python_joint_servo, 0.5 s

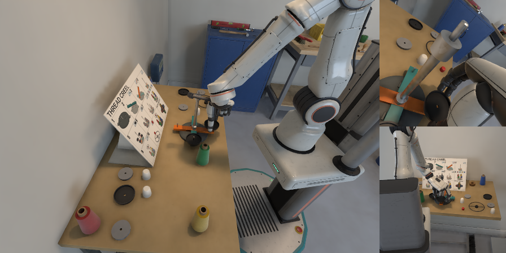R joints 12 8 139 -62 64 120, 355 -199 81, -1 1 -100, -44 -90 0, 69, tips 21 19 177, 34 108 178, 9 109 178, -14 60 80, -31 60 72. Torso joints 508. Base. Camera 634 458 666, -18 -72 -66, -98 18 8
arm.servo_j([0.212, 0.135, 2.420, -1.090, 1.115, 2.096])
arm.gripper.move(0.069)
arm.move_thumb(0.021, 0.019, 0.177)
arm.move_index(0.034, 0.108, 0.178)
arm.move_middle(0.009, 0.109, 0.178)
arm.move_ring(-0.014, 0.060, 0.080)
arm.move_little(-0.031, 0.060, 0.072)
torso.move(0.508)
base.move(0.000, 0.000, 0.000)

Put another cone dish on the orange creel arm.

arm.servo_j([0.212, 0.168, 2.420, -1.097, 1.089, 2.128])
arm.gripper.move(0.054)
arm.move_thumb(0.022, 0.030, 0.176)
arm.move_index(0.033, 0.102, 0.177)
arm.move_middle(0.009, 0.105, 0.177)
arm.move_ring(-0.015, 0.061, 0.079)
arm.move_little(-0.031, 0.059, 0.072)
